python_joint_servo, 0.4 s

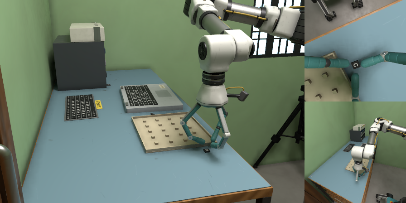R joints 110 22 -109 119 96 -72 55, 485 22 3, 0 0 -100, 78 62 0, 24, tips 0 -19 167, 16 9 167, -16 9 168. Torso joints 283. Base. Camera 796 733 415, -19 -93 -33, -98 20 0
arm.servo_j([1.922, 0.392, -1.909, 2.083, 1.670, -1.248, 0.962])
arm.gripper.move(0.024)
arm.move_thumb(0.000, -0.019, 0.167)
arm.move_index(0.016, 0.009, 0.167)
arm.move_middle(-0.016, 0.009, 0.168)
torso.move(0.283)
base.move(0.000, 0.000, 0.000)

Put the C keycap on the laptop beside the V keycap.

arm.servo_j([1.893, 0.383, -1.955, 2.069, 1.615, -1.211, 1.034])
arm.move_thumb(0.000, -0.018, 0.167)
torso.move(0.285)
